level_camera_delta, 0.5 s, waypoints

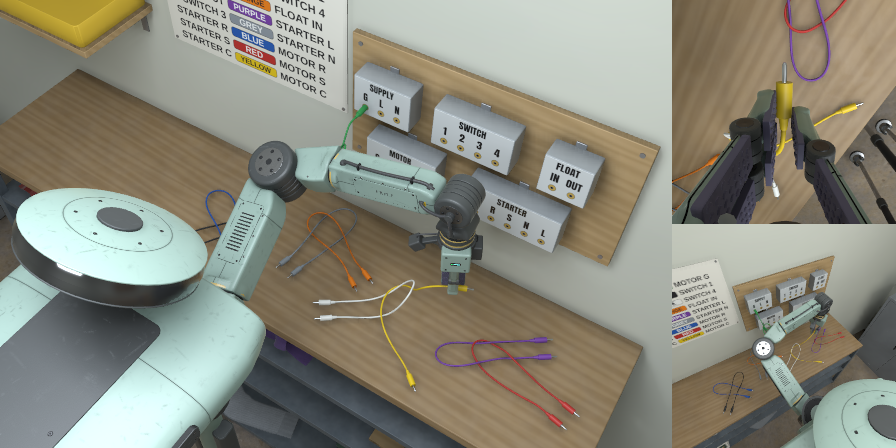R 208 1202 845, 6 100 2, -12 3 -99, 11. Base. Camera 1410, -1 77 64, 100 1 0

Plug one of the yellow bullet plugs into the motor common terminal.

R483429535496420492489 B500500500
